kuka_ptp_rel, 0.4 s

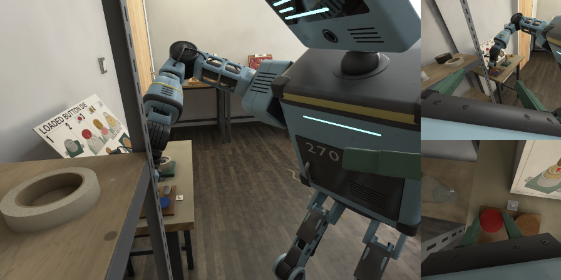R joints -25 133 31 110 78 -44 -107, 558 -336 31, 40 -6 -92, -17 -99 -1, 49. L joints 72 60 -17 131 120 -50 133, 406 145 314, 20 -97 -17, -90 -12 -42, 110. Torso joints 388. Base. Camera 682 225 449, -53 -75 -40, -80 59 -5

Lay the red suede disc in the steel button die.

R: PTP_REL {A1 8.16, A2 -6.70, A3 -1.85, A4 5.59, A5 1.52, A6 -6.25, A7 -1.83}
R: GRIP(44.8)
L: PTP_REL {A1 -0.26, A2 0.00, A3 -0.07, A4 0.08, A5 -0.11, A6 0.11, A7 -0.10}
SET_torso({t1 1.3})
